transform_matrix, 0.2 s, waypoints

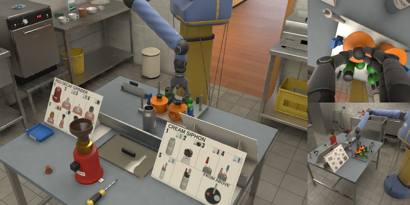R 772 -397 152, -1 -1 -100, -45 -89 1, 25, tips 0 -26 176, 15 22 177, -15 22 178. Base. Camera 2363 -852 1192, -83 15 -54, 19 98 -1
matrix: 0.894 -0.448 -0.008 0.772 -0.448 -0.894 -0.005 -0.397 -0.005 0.008 -1.000 0.152; gripper: 0.025; thumb: 0.000 -0.026 0.176; index: 0.015 0.022 0.177; middle: -0.015 0.022 0.178
base: 0.000 0.000 0.000

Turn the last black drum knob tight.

matrix: 0.632 -0.775 -0.006 0.772 -0.775 -0.632 -0.012 -0.397 0.006 0.013 -1.000 0.153; gripper: 0.010; thumb: 0.000 -0.006 0.169; index: 0.015 0.008 0.172; middle: -0.015 0.006 0.172
